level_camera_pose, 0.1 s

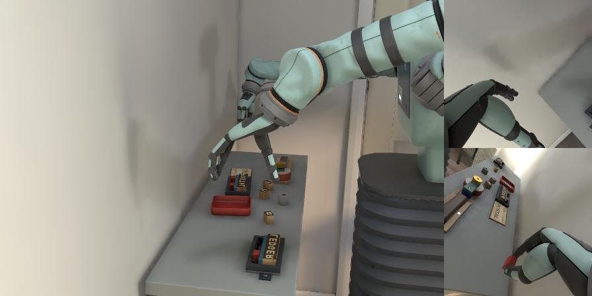R 82 410 1648, 0 100 0, -56 0 -83, 7, tips 13 26 104, 14 53 105, 6 38 53. L 40 280 786, 0 100 0, 98 0 -20, 81, tips 13 10 103, 18 -89 104, 3 -90 105. Base. Camera 513, 0 28 96, 100 0 0
R520602662500600500444500417007t500500500i500500500m500500500 L510570447500600500598500480081t500500500i500500500m500500500 B500500500

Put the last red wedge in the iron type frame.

R521603663500600500444500417000t501513496i502487496 B499518500
